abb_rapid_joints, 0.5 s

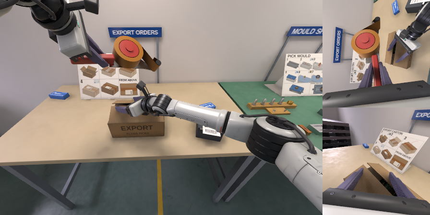R joints 77 1 -90 62 -126 21 27, 654 210 997, 55 72 -42, 79 -61 0, 96. L joints 107 50 -74 103 -108 87 -19, 593 240 1229, 71 -2 -71, -67 -35 -66, 22. Torso joints 389. Base. Head 4 38. Camera 156 6 1371, 79 5 -61, 7 -100 0
T_ROB_R: MoveAbsJ [76.8,1.2,-89.8,62.2,-126.2,20.8,26.9], vmax, fine, tool0;
T_ROB_R: g_MoveTo 95.9;
T_ROB_L: MoveAbsJ [106.7,49.8,-74.1,103.1,-108.3,87.2,-18.8], vmax, fine, tool0;
T_ROB_L: g_MoveTo 21.8;
Set_torso [389.5];
Set_base [0.0,0.0,0.0];
Set_head [3.9,37.9];

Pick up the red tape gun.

T_ROB_R: MoveAbsJ [64.8,-4.3,-79.4,62.2,-159.8,33.1,47.6], vmax, fine, tool0;
T_ROB_R: g_MoveTo 96.0;
T_ROB_L: MoveAbsJ [108.9,34.2,-79.2,92.5,-111.9,84.2,-48.6], vmax, fine, tool0;
T_ROB_L: g_MoveTo 0.5;
Set_base [0.2,0.0,0.0];
Set_head [3.9,37.8];
